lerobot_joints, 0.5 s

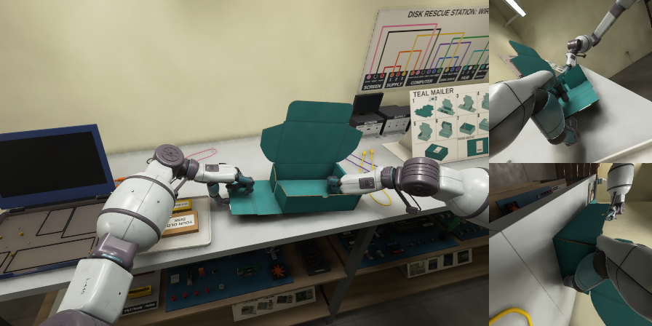R joints 93 53 -62 116 50 -40 -42, 812 -124 27, 82 -5 -57, 4 100 -3, 3, tips 22 43 154, 30 68 154, 5 65 155. L joints 102 49 -60 75 131 -78 -75, 803 238 41, -2 -42 -91, 4 91 -42, 26, tips 25 -26 133, 25 -91 136, 8 -54 93. Torso joints 284. Base. Camera 249 325 586, 80 -16 -58, -21 -98 -2
{"right_j1.pos": 92.8, "right_j2.pos": 53.3, "right_j3.pos": -61.7, "right_j4.pos": 115.8, "right_j5.pos": 49.8, "right_j6.pos": -40.1, "right_j7.pos": -42.3, "right_grip.pos": 2, "right_thumb_x.pos": 21.8, "right_thumb_y.pos": 43.1, "right_thumb_z.pos": 154.4, "right_index_x.pos": 30.0, "right_index_y.pos": 67.6, "right_index_z.pos": 154.1, "right_middle_x.pos": 5.4, "right_middle_y.pos": 65.1, "right_middle_z.pos": 154.8, "left_j1.pos": 102.1, "left_j2.pos": 49.3, "left_j3.pos": -59.9, "left_j4.pos": 74.9, "left_j5.pos": 131.1, "left_j6.pos": -77.9, "left_j7.pos": -74.9, "left_grip.pos": 22, "left_thumb_x.pos": 24.6, "left_thumb_y.pos": -25.8, "left_thumb_z.pos": 133.3, "left_index_x.pos": 24.8, "left_index_y.pos": -90.6, "left_index_z.pos": 135.6, "left_middle_x.pos": 8.4, "left_middle_y.pos": -54.2, "left_middle_z.pos": 92.7, "t1.pos": 284.4, "forward.pos": 0.0, "left.pos": 0.0, "turn_left.pos": 0.0}

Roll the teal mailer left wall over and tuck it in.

{"right_j1.pos": 90.5, "right_j2.pos": 52.8, "right_j3.pos": -62.0, "right_j4.pos": 115.1, "right_j5.pos": 45.4, "right_j6.pos": -37.5, "right_j7.pos": -42.9, "right_grip.pos": 0, "right_thumb_x.pos": 25.1, "right_thumb_y.pos": 79.4, "right_thumb_z.pos": 139.2, "right_index_x.pos": 29.1, "right_index_y.pos": 48.0, "right_index_z.pos": 145.3, "right_middle_x.pos": 6.6, "right_middle_y.pos": 54.0, "right_middle_z.pos": 148.8, "left_j1.pos": 101.3, "left_j2.pos": 48.2, "left_j3.pos": -59.3, "left_j4.pos": 75.1, "left_j5.pos": 131.3, "left_j6.pos": -76.8, "left_j7.pos": -74.7, "left_grip.pos": 22, "left_thumb_x.pos": 24.3, "left_thumb_y.pos": -25.6, "left_thumb_z.pos": 133.3, "left_index_x.pos": 24.8, "left_index_y.pos": -90.6, "left_index_z.pos": 135.6, "left_middle_x.pos": 8.4, "left_middle_y.pos": -54.1, "left_middle_z.pos": 92.8, "t1.pos": 283.7, "forward.pos": 0.0, "left.pos": -0.1, "turn_left.pos": 0.0}
